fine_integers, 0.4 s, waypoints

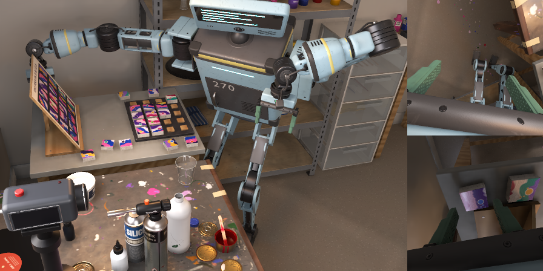R 345 -794 51, 16 18 -97, -74 68 0, 60. L 324 218 212, 0 -2 -100, 0 -100 2, 110. Base. Camera 1560 451 1026, -76 -30 -58, -40 91 5
34479,-79357,5126,-11737,26691,1400,5980,32432,21844,21219,31252,7,-22,11000,0,0,0

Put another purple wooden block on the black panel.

34507,-79423,2265,-11677,26725,1402,3280,32436,21839,21219,31252,6,-22,11000,-4,2,-1
